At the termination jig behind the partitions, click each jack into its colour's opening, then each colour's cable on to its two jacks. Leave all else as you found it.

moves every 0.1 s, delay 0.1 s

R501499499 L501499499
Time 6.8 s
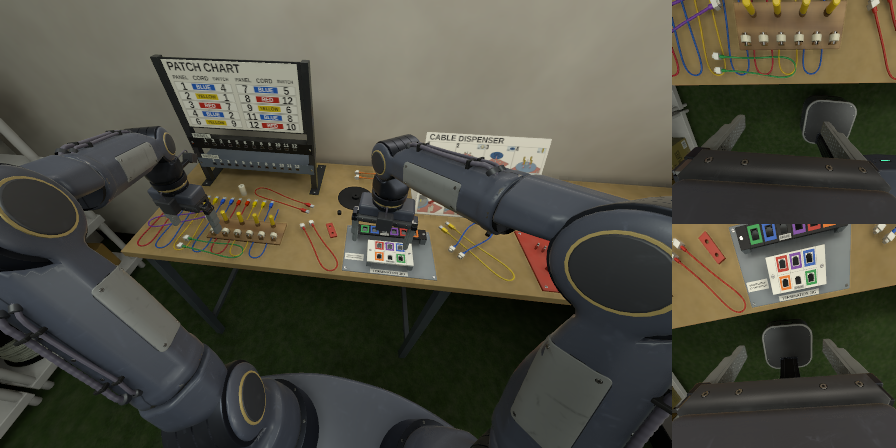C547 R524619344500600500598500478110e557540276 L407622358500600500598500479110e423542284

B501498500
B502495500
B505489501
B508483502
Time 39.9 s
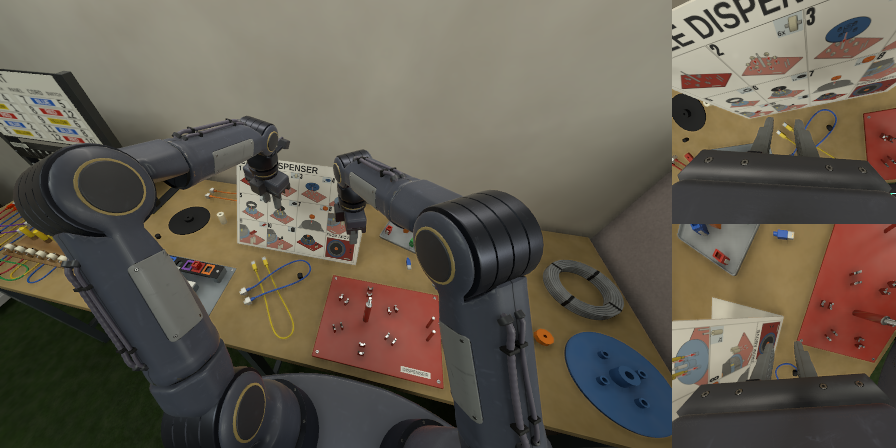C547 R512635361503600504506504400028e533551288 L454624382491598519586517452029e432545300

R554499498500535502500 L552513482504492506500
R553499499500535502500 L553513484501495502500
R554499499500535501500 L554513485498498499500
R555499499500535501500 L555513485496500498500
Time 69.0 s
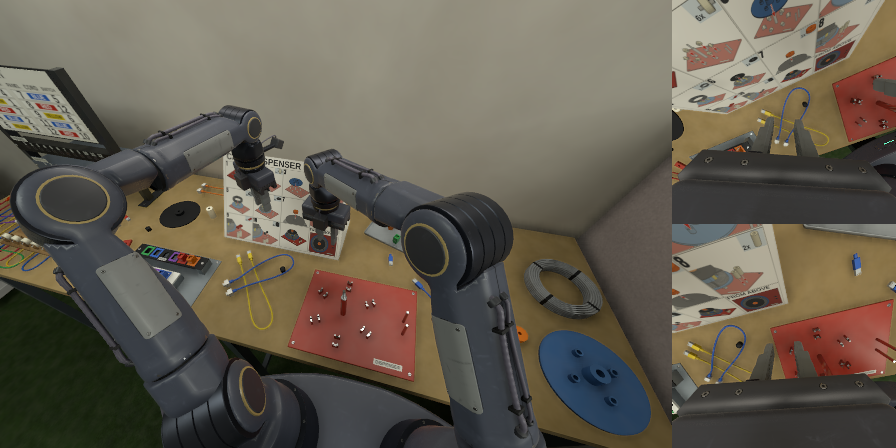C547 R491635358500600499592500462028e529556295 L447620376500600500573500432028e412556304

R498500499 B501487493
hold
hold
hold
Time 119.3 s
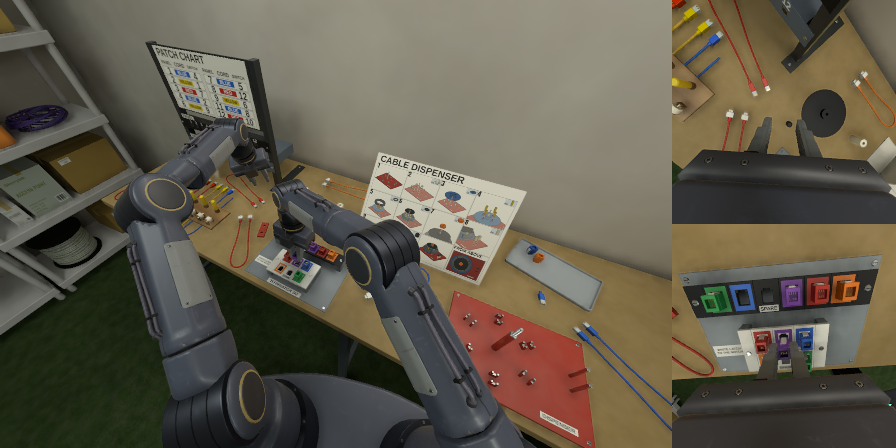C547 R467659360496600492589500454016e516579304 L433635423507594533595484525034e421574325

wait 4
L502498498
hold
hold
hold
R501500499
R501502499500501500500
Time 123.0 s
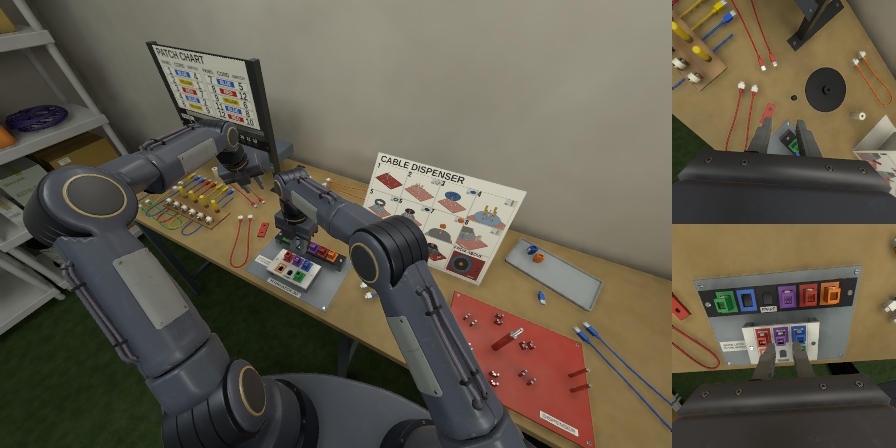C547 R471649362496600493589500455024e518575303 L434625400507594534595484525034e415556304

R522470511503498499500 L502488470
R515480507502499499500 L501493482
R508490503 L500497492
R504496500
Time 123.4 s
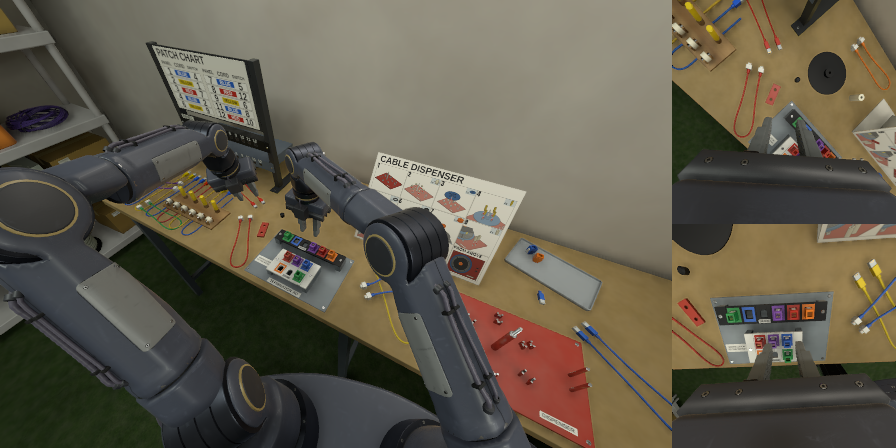C547 R480636367498600497590501457032e523570303 L434620387507594534595484525034e416548292

R501499499
hold
hold
hold
B501494497
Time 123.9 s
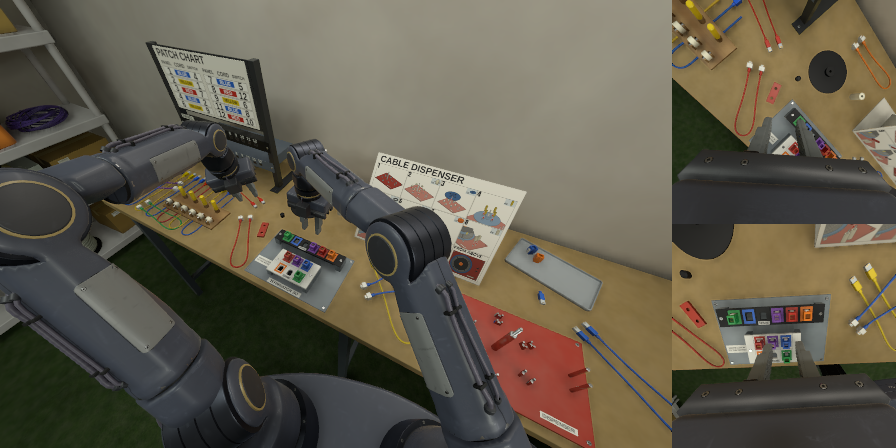C547 R480635368498600497590501457032e523570303 L434620386507594533595484525034e416548291

B502484493
B503472487
L505497498 B504461482
B504451477
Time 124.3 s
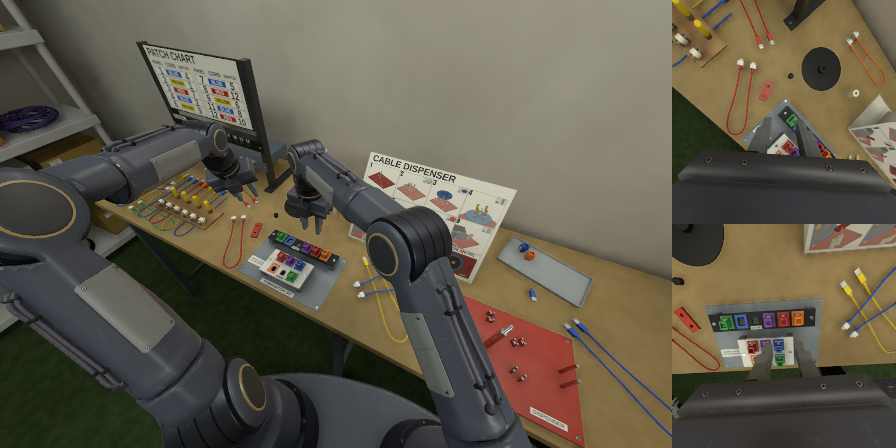C547 R481635368498600497590501457032e524569302 L435620386508594533595483525034e417548291

B505444475
B506438471
B506434469
L502499499 B505435469
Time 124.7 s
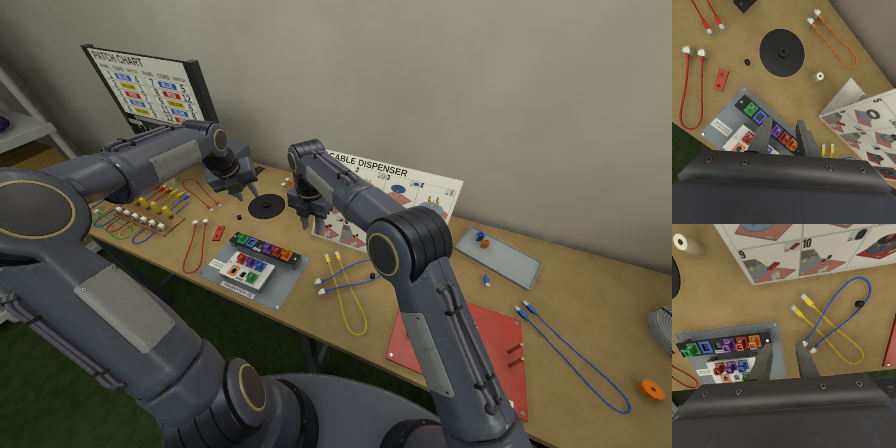C547 R481635368498600497590501457032e524569302 L435620386507594533595484525034e417548291

B505435470
B505438471
B505442473
B505450476
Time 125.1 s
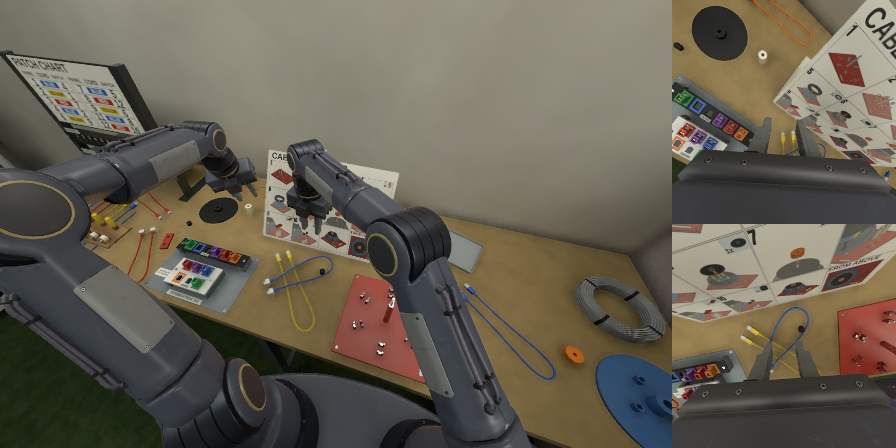C547 R480635368498600497590501457032e523570302 L434620386507594533595484525034e416548291

B505458480
B504468485
B502479491
B501491496
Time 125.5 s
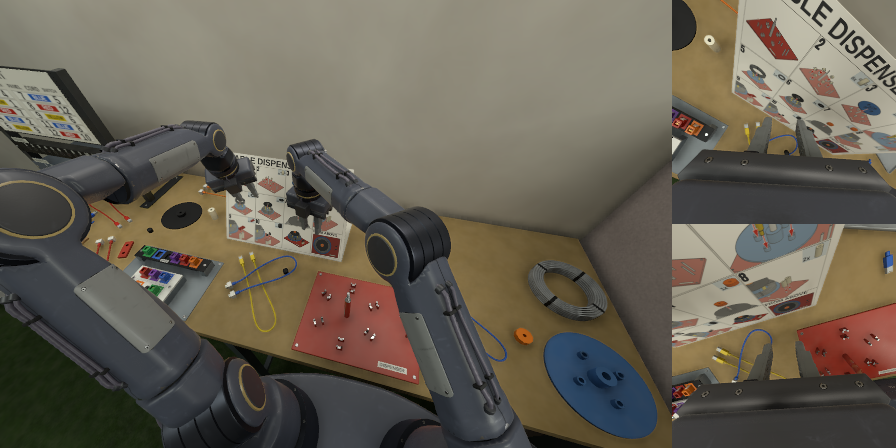C547 R480635368497600497590501457032e522570303 L434620386507594533595484525034e415548291

hold
hold
hold
hold
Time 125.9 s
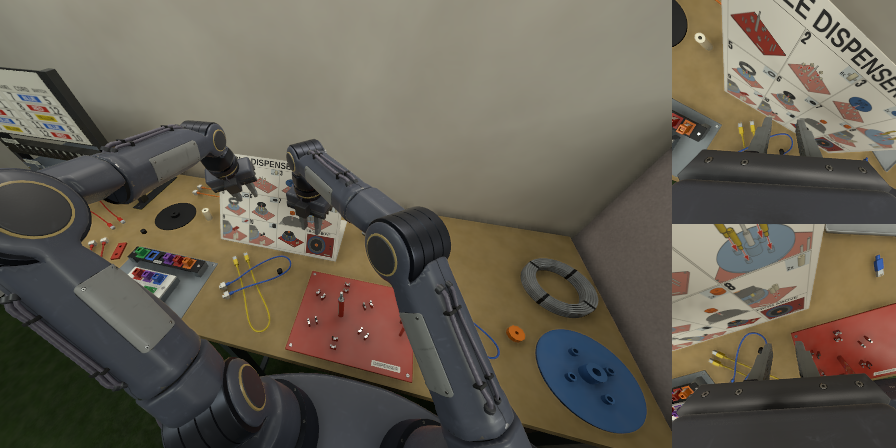C547 R480635368498600497590501457032e523570302 L434620386507594533595484525034e417548291

hold
hold
hold
R502497491
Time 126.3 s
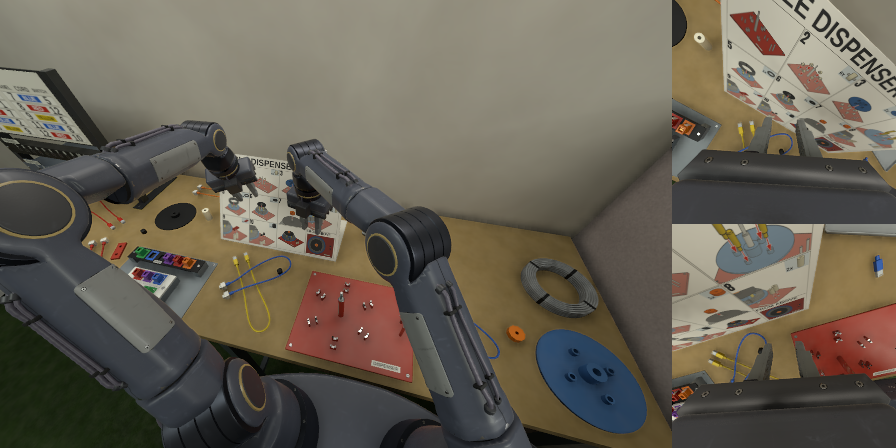C547 R480635368498600497590501457032e523570303 L434620386507594533595484525034e416548291

R504494482
R506490468
R508488459 L502499498
R515489461501499500500 L508500496
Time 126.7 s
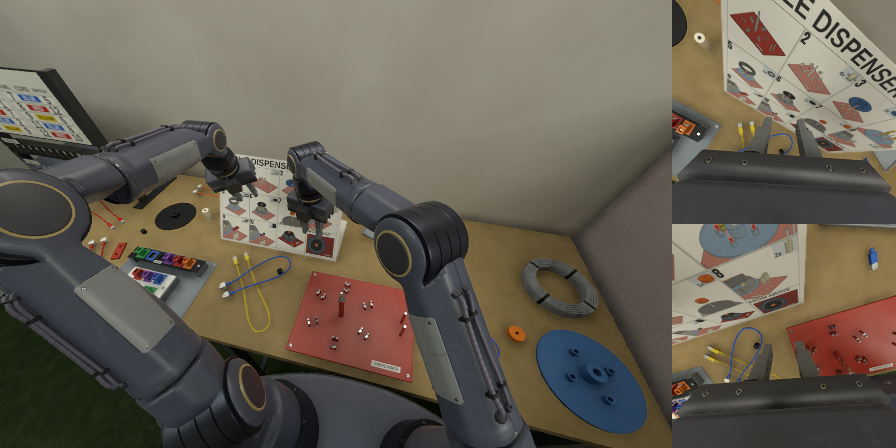C547 R482633361498600498590501457032e526562297 L434620386507594533595484525034e416548291

R523494471503498499500 L516502493
R534502491505496498500 L530506488
R543510509507495497500 L541508483
R549515520508494497500 L548510481
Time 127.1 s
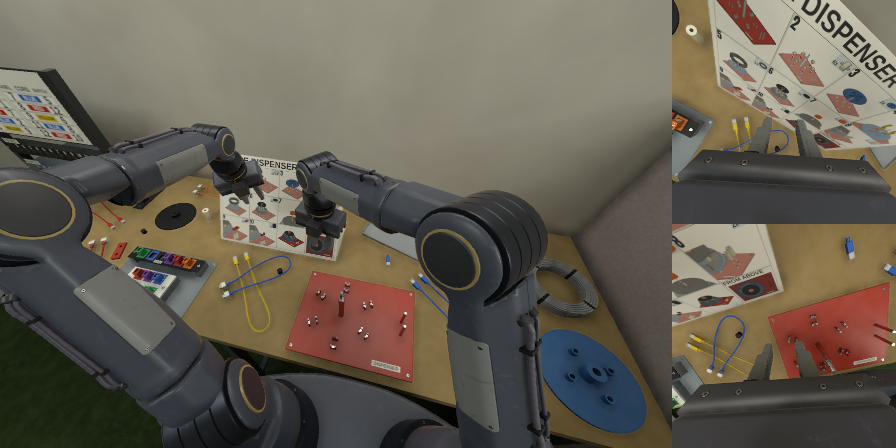C547 R491631350499600502592502460032e535549287 L441621384507594533595484525034e418547291

R550516523509494497500 L551510479
R551516524509494496500 L553511478500501500500
R552516524509493496500 L553511478
R549516525509494496500 L553511479
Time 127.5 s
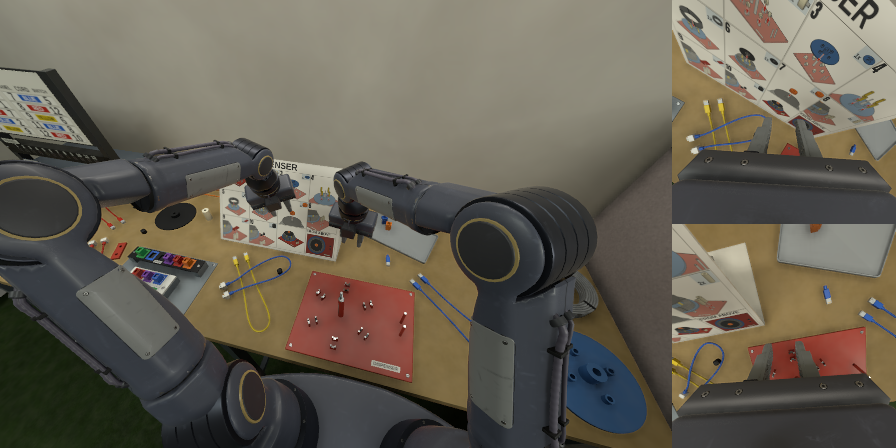C547 R512638360503599515595502468032e543548287 L462626376507594533596484525034e422545291

R545516528508495497500 L552511479e512503517
R540518534505497497500 L553511478
R533518539503498498500 L551511480
R527519543 L543509483
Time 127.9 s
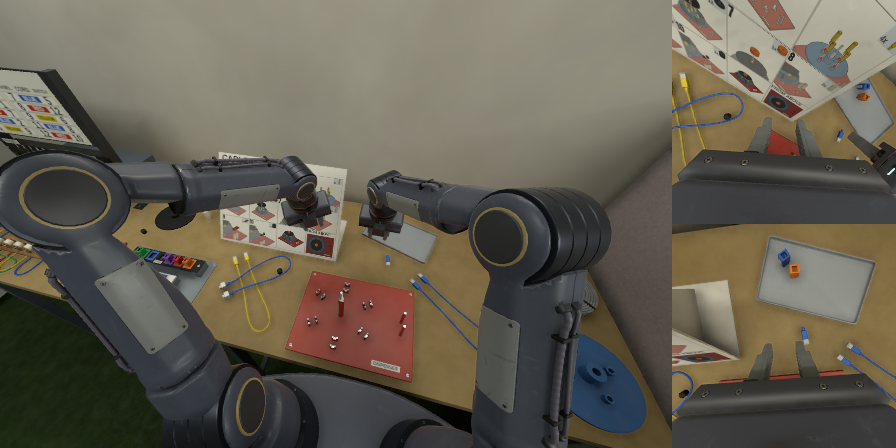C547 R531646373506597525597500476032e550551293 L485631367507594533596484524034e428545298

R525519544 L534507486
R523520543 L522504490
R520519538 L509501495
R514517527 L502499498
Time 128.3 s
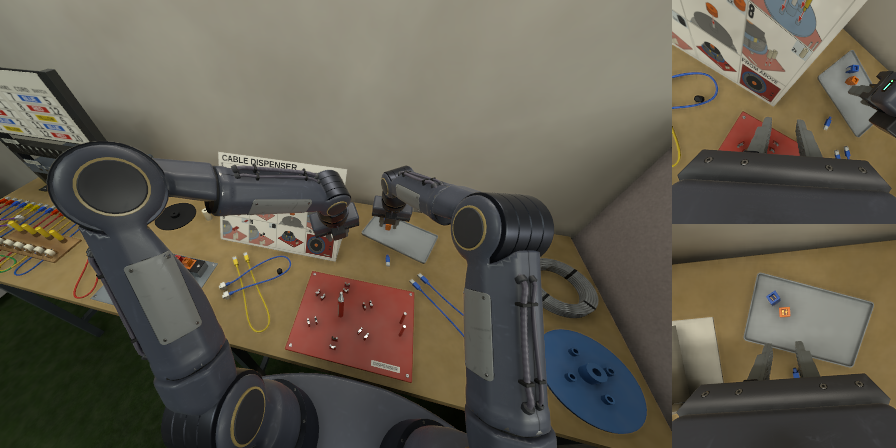C547 R542654392507596526597500477032e552565306 L499635361507594533596484524034e435546303

R508514516
R503510506
R501506501
hold
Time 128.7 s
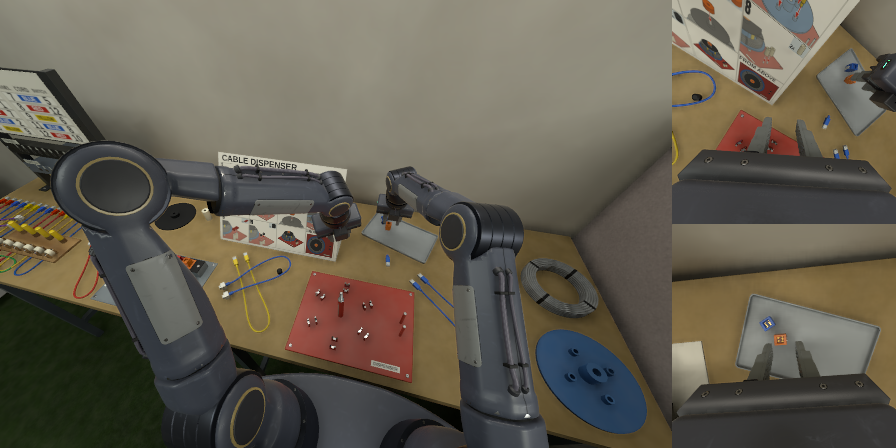C547 R546661400507596526597500477032e554575312 L500635361507594533596484525034e436546304

L500500499
hold
R500499499
hold
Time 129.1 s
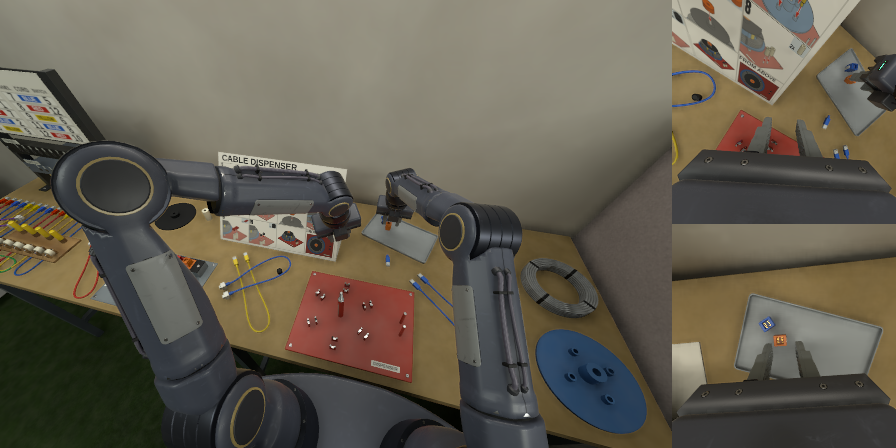C547 R546662400507596526597500477032e554575313 L500635361507594533596484524034e436546304

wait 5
R500501500 L499499499
R499503501
R499507503501500501500
R499510504
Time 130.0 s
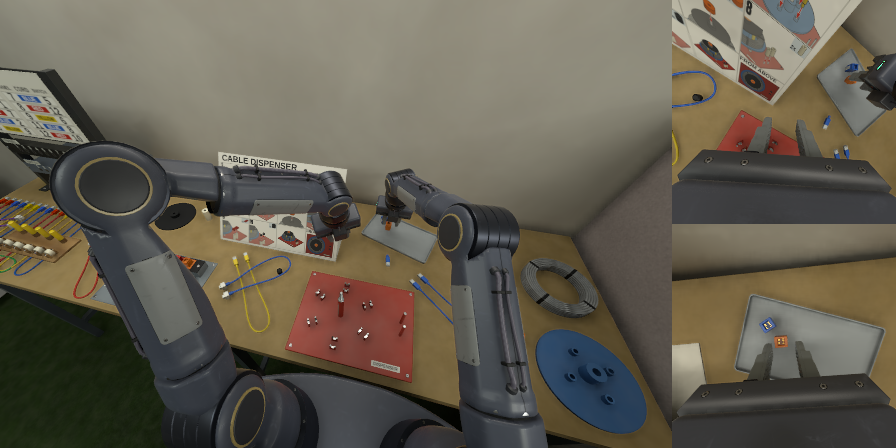C547 R546663401507596527597500477032e553576313 L500635361507594533596484524034e436546304

R500512504
R500511503500501500500
R501507501
R501503500
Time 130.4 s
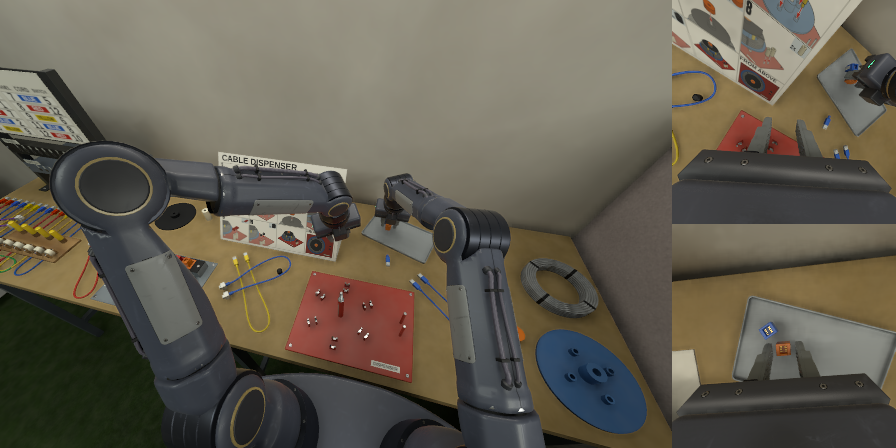C547 R545668403506596527597501476032e553580315 L500635361507594533596484524034e435546303

hold
hold
R500499499500500500468
hold
hold
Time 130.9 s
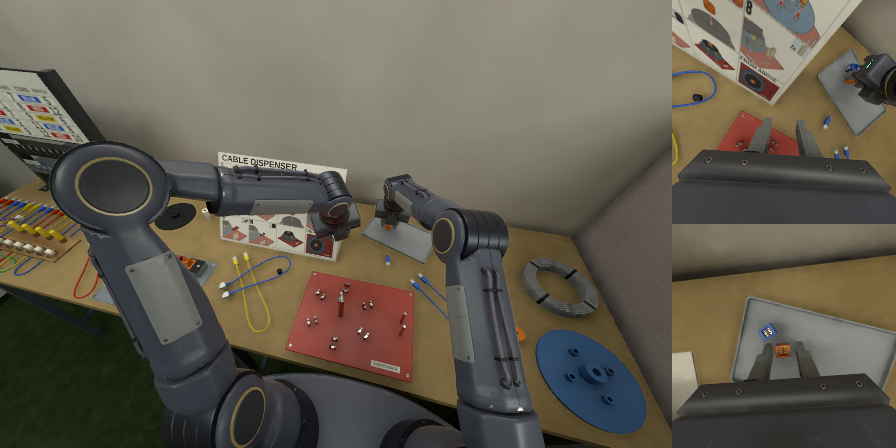C547 R545668403506596527597501476032e553581316 L500635361507594533596484524034e436546303

hold
hold
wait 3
R500494498
R500488497
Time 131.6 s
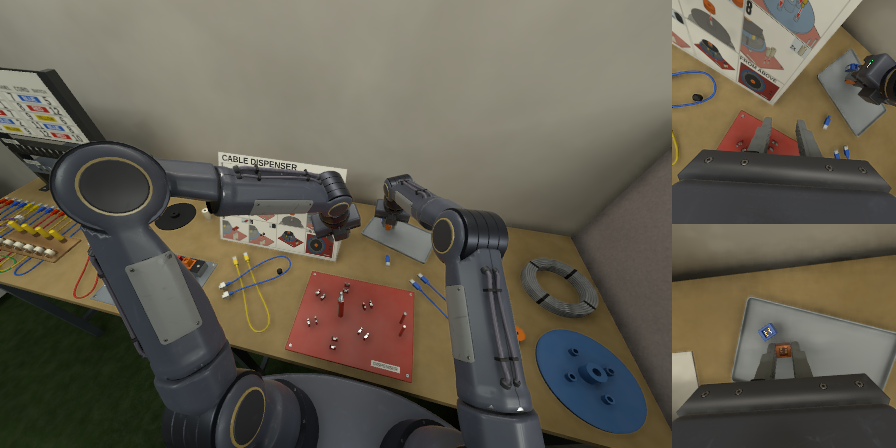C547 R545668403506596527597501476020e553581316 L500635361507594533596484524034e436546303

R499478494500498500500
R498471488500496500500
R497469476499490500500
R495474464497483500500
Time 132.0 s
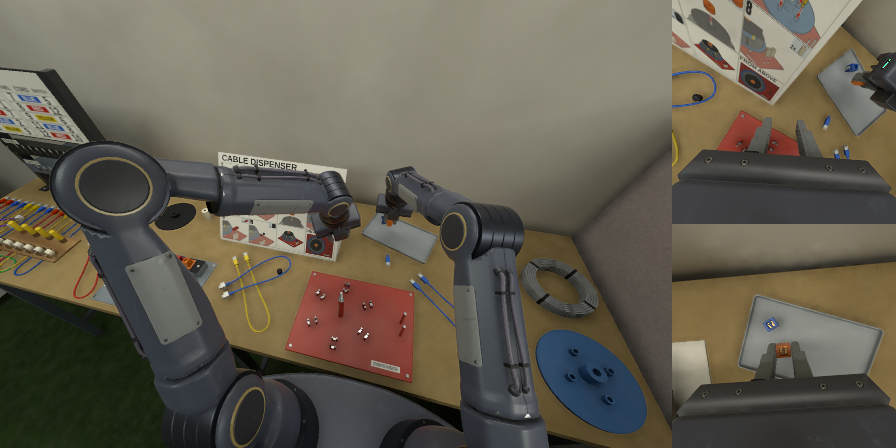C547 R545659399505596527598501480020e554575312 L500635361507594533596484524034e436546303

R493478455497477499500
R492481447497472499500 L501499500500500500497
R492483444497471500500 L504498503498496499500
R492483443497470501500 L509497507496491498500
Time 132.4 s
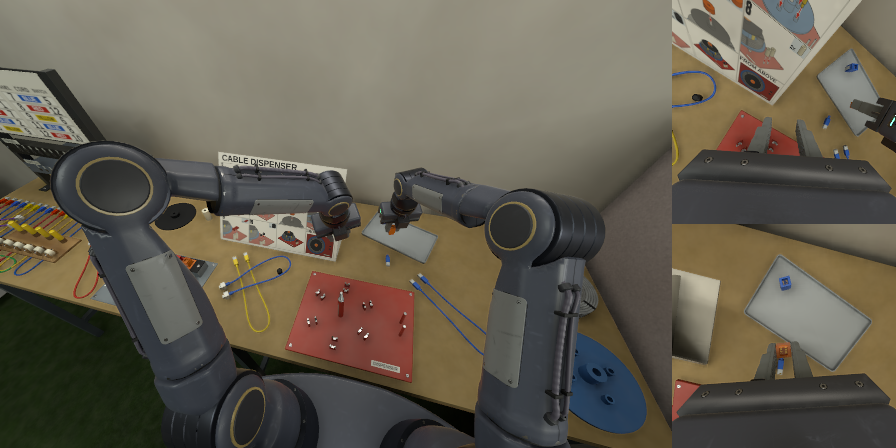C547 R542650380497597524599499516020e561559300 L500635362507594533595484525034e436546304

R492484445498471501500 L516494515492484497500
R492483444499470501500 L523491522488476496500e523518531
R493483444500471501500 L527489526486472497500e531523535
R492483444500470501500 L528488528486469498500
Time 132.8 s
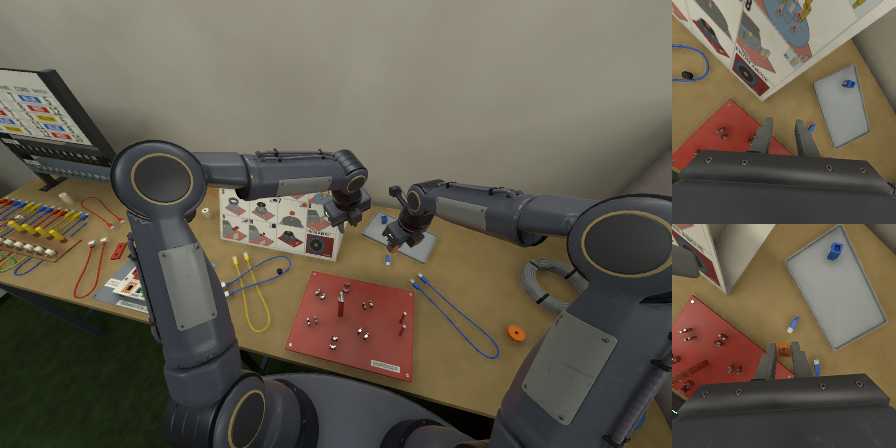C547 R539643356487597519582500557020e572548284 L508632370505598520583485553031e442551312

R492484446501472502500 L528491528488469498500
R493484450501474502500 L528496529491469499500
R494488461501480502500 L528508531497469498500
R496492474501486502500 L528520532504470496500
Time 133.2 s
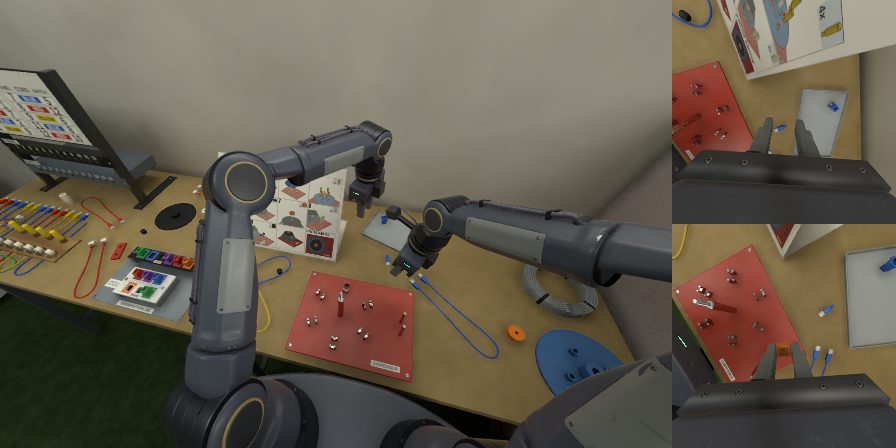C547 R536636334478597514554500584020e580542267 L520630382501600504551496586031e460562325

R497496486 L528531534509470494500
R498498495500498500500 L528535534512471493500
R499499499 L527538535513470492500e524527509
L527537534513471490500
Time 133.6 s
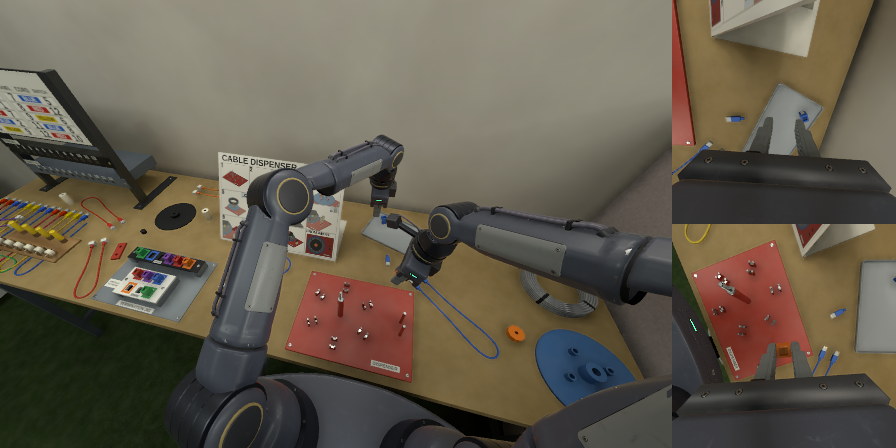C547 R535635329476596513546500589020e582540261 L532644397504598517507482598031e473573330

L522533528511477491500
L517527521508483492500
L509520513506490495500
L503513506
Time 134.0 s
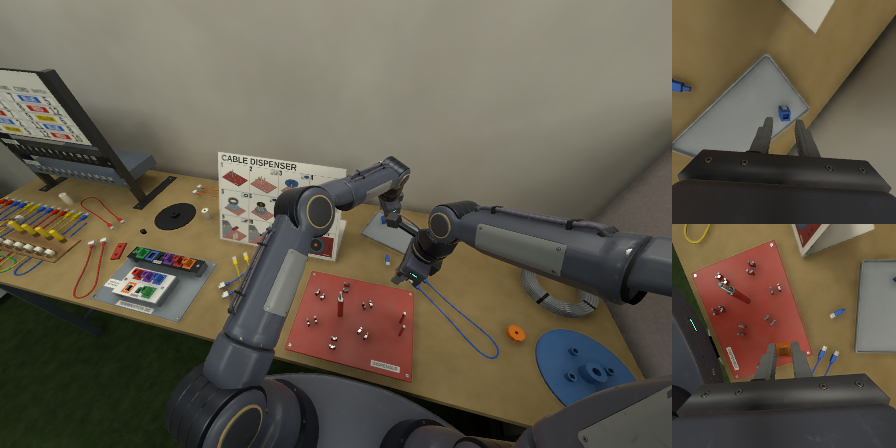C547 R535635329476596513546500589020e581540261 L540657407507595531474472592031e483584333

L500506501501499499500
L499502500
hold
hold
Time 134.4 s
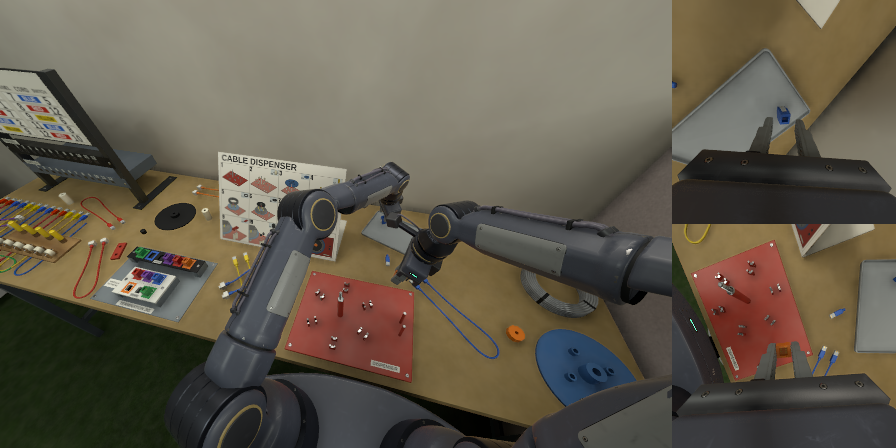C547 R535635329476596513546500589020e581540261 L541660408508594533472470591031e484586333

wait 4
R498499499 L498499499
hold
hold
hold
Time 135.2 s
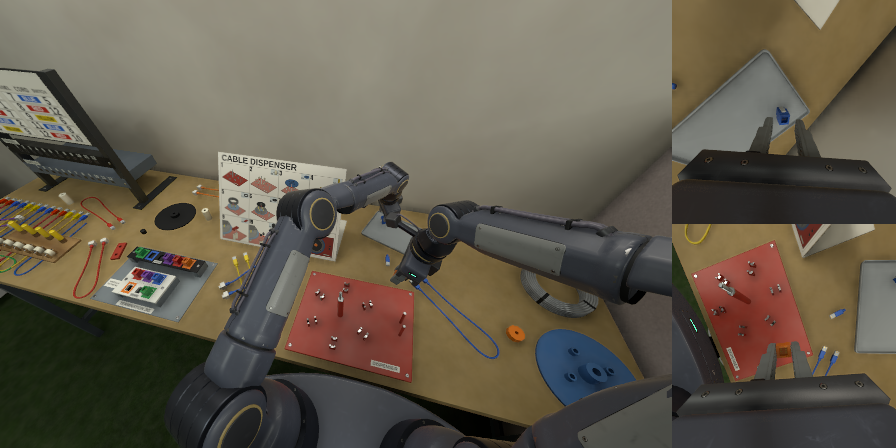C547 R534635329476596513546500589020e581540261 L541660408508594533472470591031e484586333

L500501499502500500500
L501503500504501499500
L501506501505502499500
L501509503505501499500
L501513505504501500500
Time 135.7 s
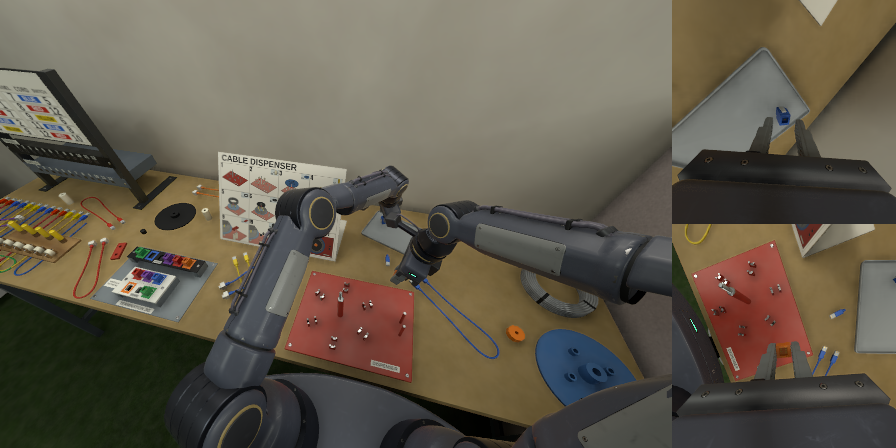C547 R534635330476596513546500589020e581540261 L541662409509593537473466590031e483584333

L501514505
L501511504
L500506503
hold
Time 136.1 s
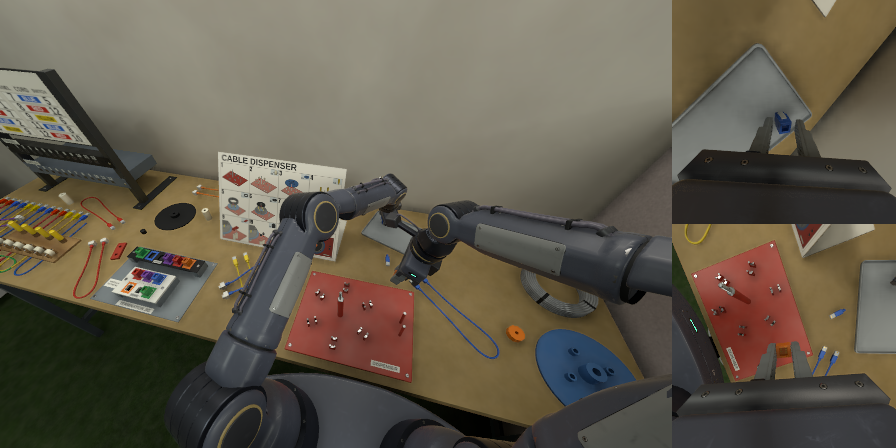C547 R534635329476596513546500589020e581540261 L542667411509591540474463589031e485588334

L499501499
hold
L499499499500500500469
hold
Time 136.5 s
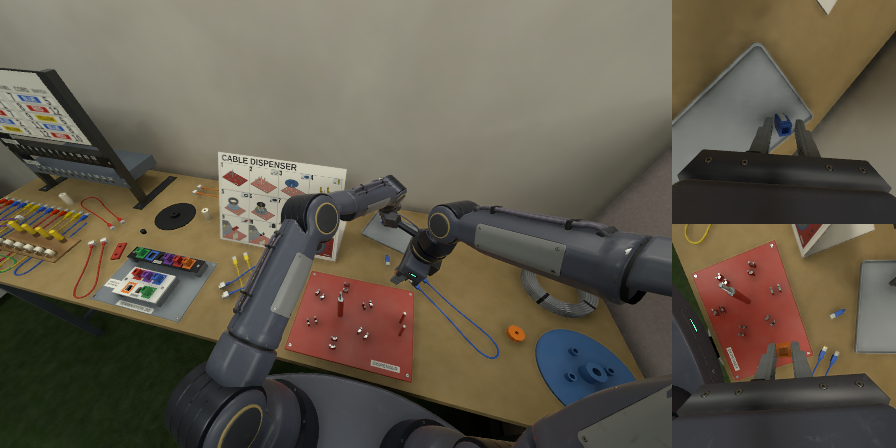C547 R534635329476596513546500589020e581540261 L542668411509591540474463589031e485589334

hold
hold
L500499499
hold
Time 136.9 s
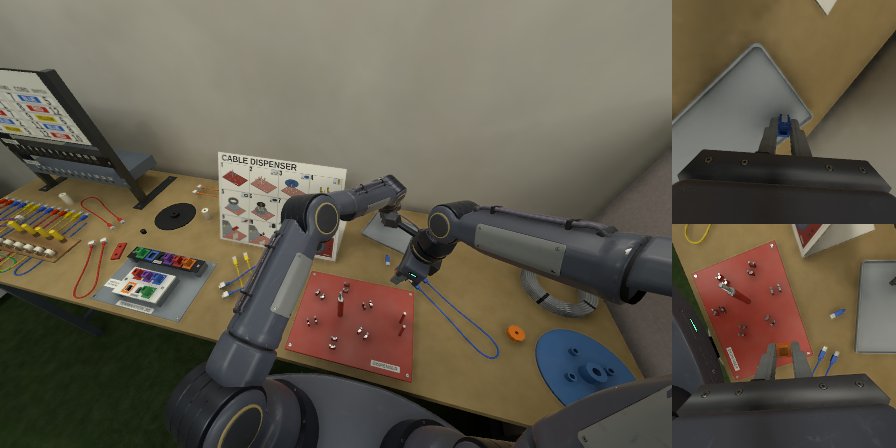C547 R534635329476596513546500589020e581540261 L542668411509591540474464589016e485589334

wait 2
R507500498 L499494498
R517500497 L498487496
R531499496 L498477493
R543499495 L498471487500501500500
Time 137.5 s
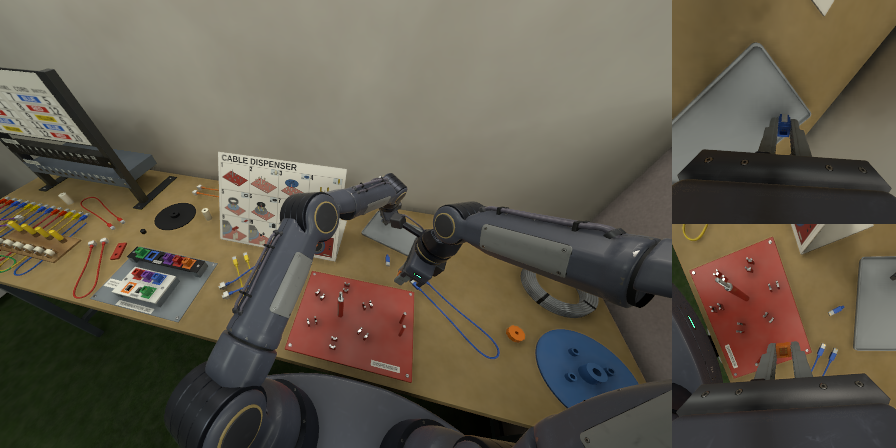C547 R538635329476596513547500589020e582540260 L542666411509591540474463589016e485587333

R552499493 L496468476499503501500
R553500493 L494470465499505503500e484465487
R548500494 L493472456499507504500
R538500495 L493474451498508505500
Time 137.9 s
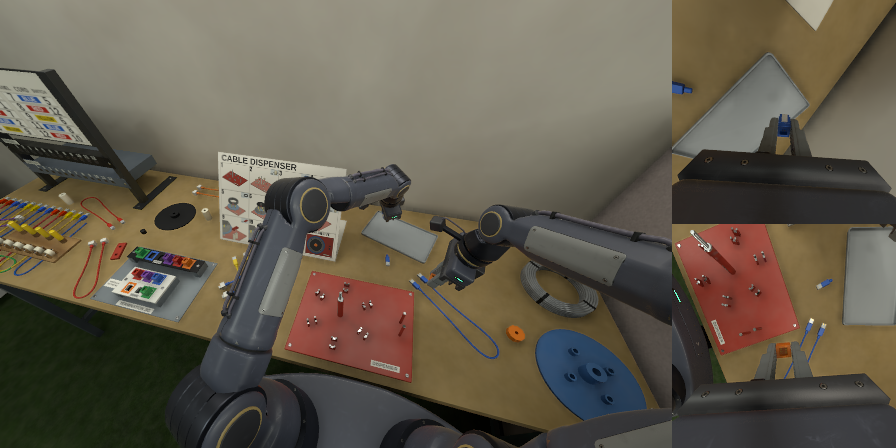C547 R559635327475596513546500589020e586540252 L540654401509592539478463590016e479574329

R523499497 L492475448498509505500
R511499498 L492475448498510505500
L492476450497509504500e482474480
R500499499 L493477453497508504500e483478481
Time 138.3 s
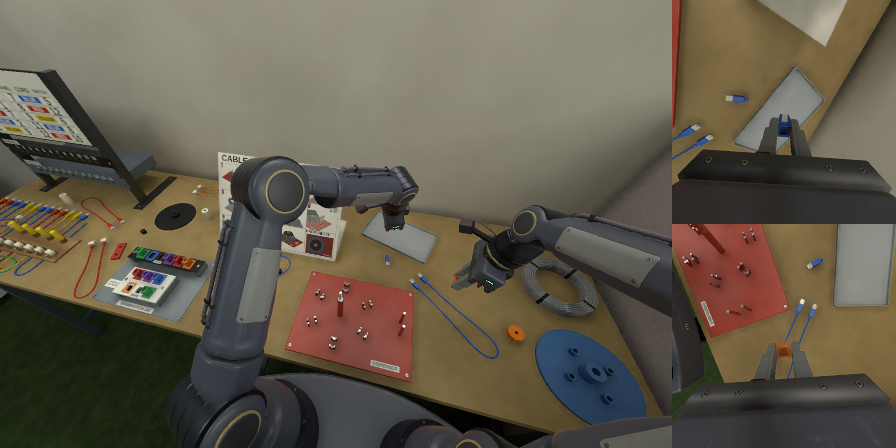C547 R570635326476596513546500589020e587540250 L537643381508593537493464593016e472558319

L494482463498506503500e488485485
L497488475499504502500
L498494487499502501500
hold
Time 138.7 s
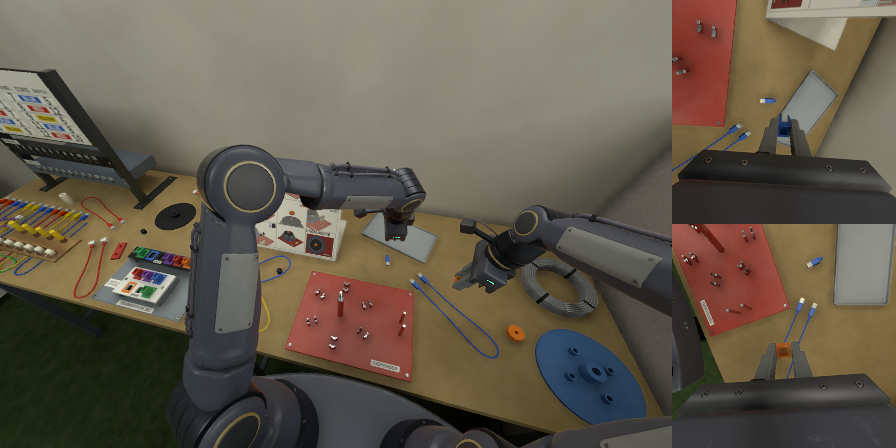C547 R571635326476596513546500589020e587540250 L536635365507594533503466594016e467550312

hold
hold
hold
hold
B499506503
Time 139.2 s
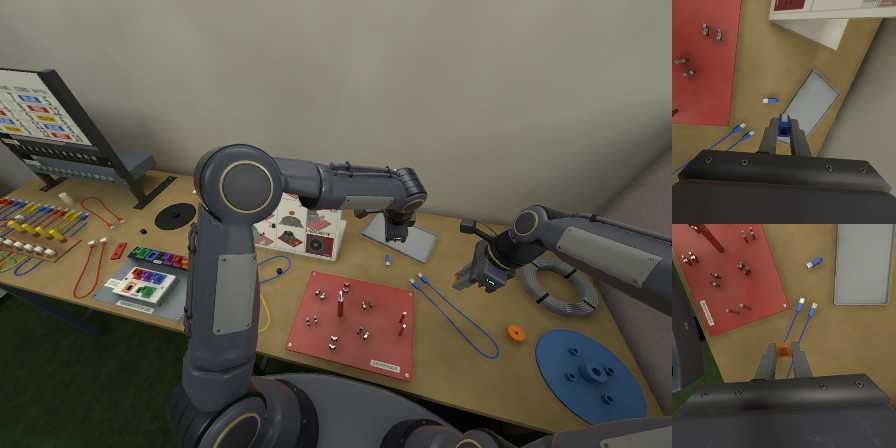C547 R571635326476596513546500589020e587540250 L535635364507594533504467594016e466550311

B497518509
B494531516
B492542523
B490550527
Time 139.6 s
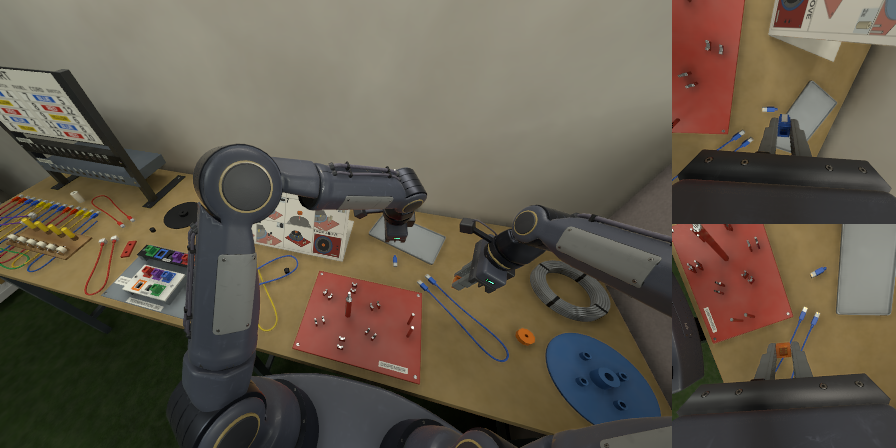C547 R570635326475596513546500589020e586540250 L534635364506594533504467594016e465550311

B489558531
B488562533
B487564534
B488561533
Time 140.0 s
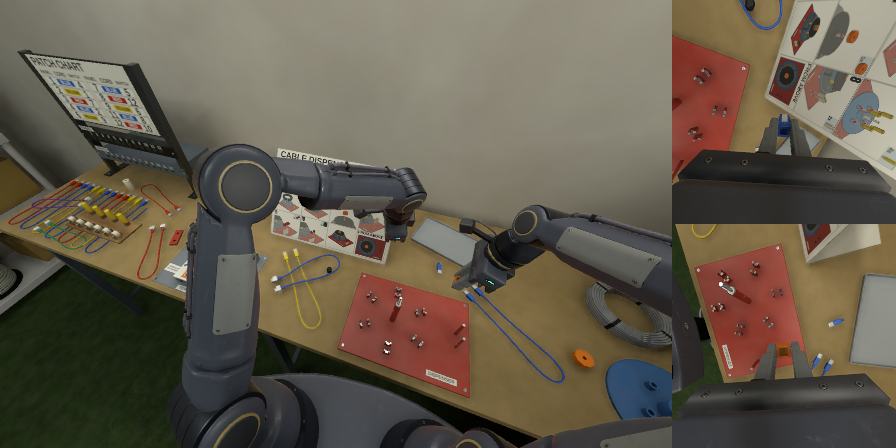C547 R570635326476596513546500589020e587540250 L535635364507594533504467594016e466550311

B489558532
B490552529
B491545524
B494533518
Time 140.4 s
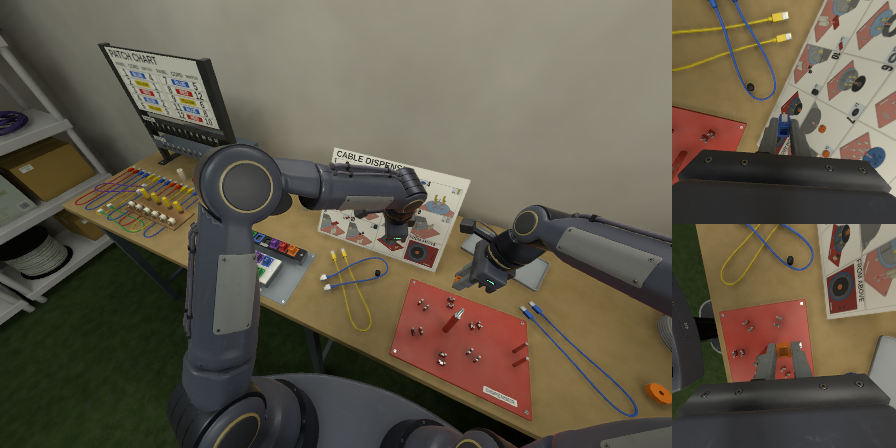C547 R571635326476596513546500589020e587540250 L536635364507594533504467594016e467550311

R502500499 B496521512
B498509505
hold
hold
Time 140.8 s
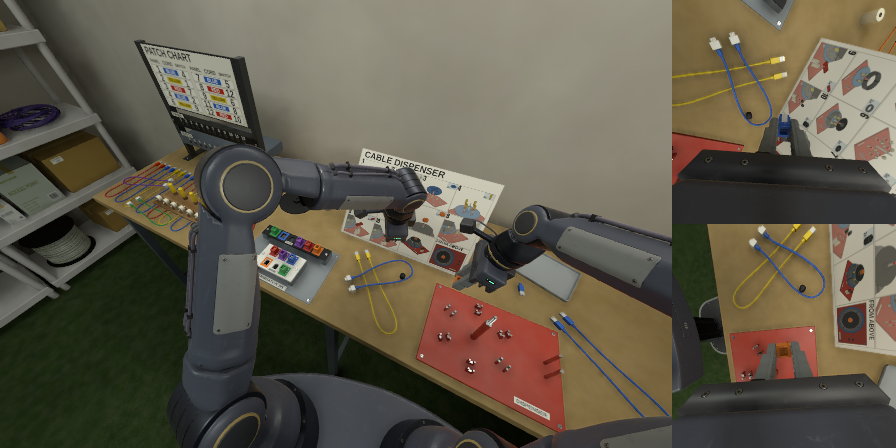C547 R571635326476596513546500589020e588540250 L536635364507594533504467594016e468550311

hold
hold
R491499500 L492500501499504502500
R482499502 L484502503498510504500
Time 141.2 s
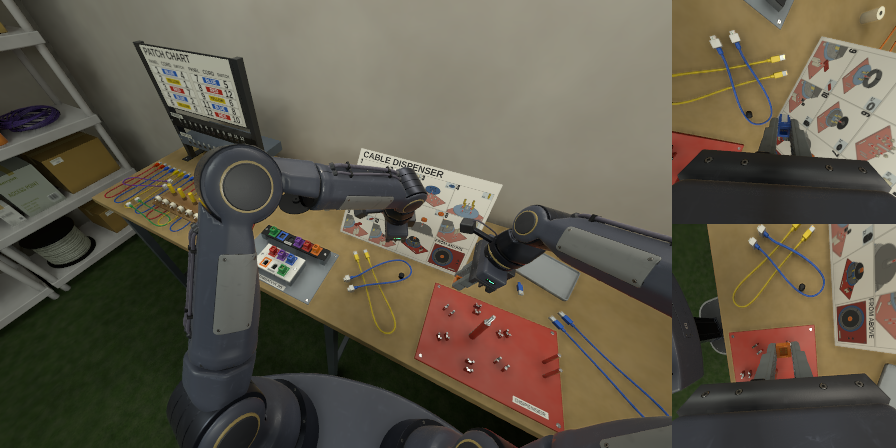C547 R571635326476596513547500589020e587540250 L535635364507594533504467594016e467550311

R468499505 L472505507497518506500
R455500506 L460508510495525509500
R446500508 L452509513493529511500
R443499508 L450509513493532510500
